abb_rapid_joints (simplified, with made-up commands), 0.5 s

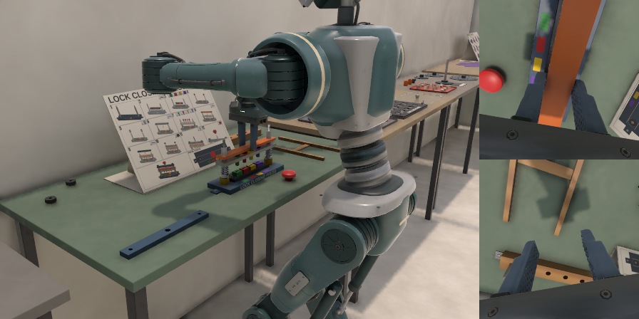R joints 106 65 -104 111 -84 88 -165, 420 -301 181, 0 0 -100, -50 86 0, 50. L joints 88 16 -97 116 -95 85 10, 321 1 109, 0 0 -100, 100 0 0, 31. Torso joints 386. Base. Camera -470 994 502, 60 -73 -33, -77 -64 0
T_ROB_R: MoveAbsJ [105.9,64.7,-104.1,111.2,-83.6,87.8,-164.8], v10, fine, tool0;
T_ROB_R: g_MoveTo 50.3;
T_ROB_L: MoveAbsJ [88.0,16.4,-96.7,116.0,-95.0,84.6,10.2], v10, fine, tool0;
T_ROB_L: g_MoveTo 30.7;
Set_torso [386.4];
Set_base [0.0,0.0,0.0];

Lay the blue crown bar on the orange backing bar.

T_ROB_L: MoveAbsJ [89.8,18.5,-94.4,117.7,-92.1,85.9,9.5], v20, fine, tool0;
T_ROB_L: g_MoveTo 50.2;
Set_base [-0.2,0.1,0.0];
